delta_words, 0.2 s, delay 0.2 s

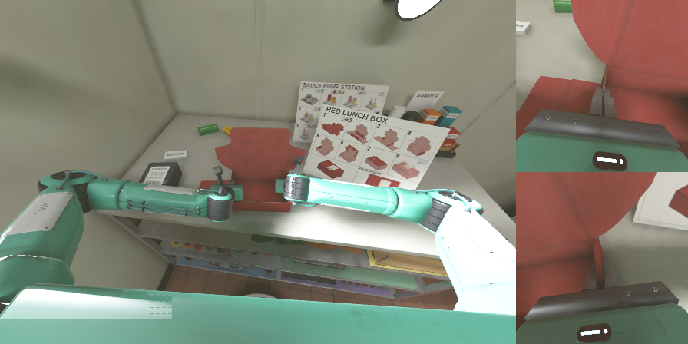R 121 565 445, 3 76 65, 100 -1 -3, 9. L -108 549 439, 2 55 83, 100 0 -2, 2. Base. Head 3 47. Camera 596, 0 74 68, 100 0 0

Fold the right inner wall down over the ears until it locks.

R down 5 near 2 tipaway 2 cw 1 tipright 1 open 25 L down 3 near 1 tipaway 0 close 2 B500500500
